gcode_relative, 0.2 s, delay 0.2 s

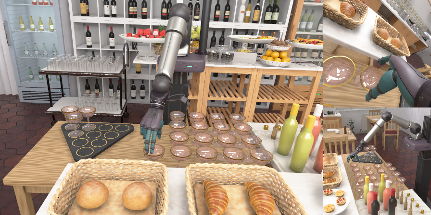R 724 3 136, 0 0 -100, 99 -14 0, 96, tips 15 -13 123, 23 106 124, 6 106 126, -10 40 66, -22 39 59. Base. Camera 1530 151 639, -91 -14 -39, -17 98 4

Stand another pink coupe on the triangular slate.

G91 G1 X1.3 Y-0.8 Z-16.1
